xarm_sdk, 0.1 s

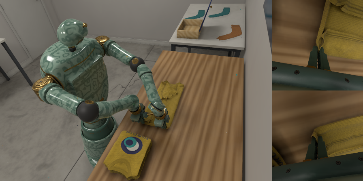R 464 15 29, 16 18 -97, -13 98 16, 4. L 602 36 30, 11 18 -98, -13 98 16, 4. Base. Camera 891 -578 947, -45 60 -66, 86 50 -13
right.set_servo_cartesian([463.7, 15.2, 29.0, 170.4, 10.4, -173.9])
right.set_gripper_position(30)
left.set_servo_cartesian([601.6, 35.5, 30.0, 170.5, 7.3, -173.7])
left.set_gripper_position(31)
base.move(0.0, 0.0, 0.0)

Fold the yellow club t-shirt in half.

right.set_servo_cartesian([464.0, 18.6, 53.5, 172.5, 10.7, -174.0])
right.set_gripper_position(0)
left.set_servo_cartesian([602.0, 39.9, 55.4, 172.5, 7.6, -173.4])
left.set_gripper_position(0)
base.move(0.0, -0.1, 0.0)
